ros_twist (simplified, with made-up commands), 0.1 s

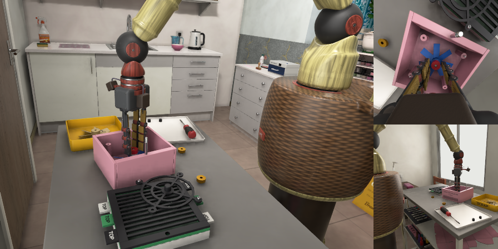R 629 147 75, -1 0 -100, 52 85 0, 34. Camera 510 848 434, -4 -93 -37, -100 2 7

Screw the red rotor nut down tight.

twist: {linear: {x: -0.002, y: 0.005, z: -0.004}, angular: {x: 0.01, y: -0.03, z: 1.98}}
gripper: {position: 0.018}
